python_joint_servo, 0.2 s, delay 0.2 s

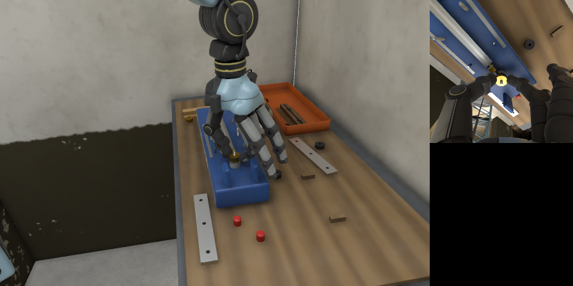R joints 1 28 -12 120 10 33 59, 599 -100 104, 1 0 -100, 20 -98 0, 19, tips 0 -22 175, 30 98 175, 0 20 178, -30 101 174. Torso joints 497. Camera 196 -490 455, 57 65 -50, 72 -69 -7
arm.servo_j([0.011, 0.488, -0.202, 2.093, 0.169, 0.574, 1.036])
arm.gripper.move(0.019)
arm.move_thumb(0.000, -0.022, 0.175)
arm.move_index(0.030, 0.098, 0.175)
arm.move_middle(0.000, 0.020, 0.178)
arm.move_ring(-0.030, 0.101, 0.174)
torso.move(0.497)

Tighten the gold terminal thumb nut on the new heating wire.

arm.servo_j([0.015, 0.488, -0.201, 2.095, 0.168, 0.578, 1.032])
arm.gripper.move(0.020)
arm.move_thumb(0.000, -0.023, 0.175)
arm.move_middle(0.000, 0.021, 0.178)
arm.move_ring(-0.030, 0.100, 0.175)
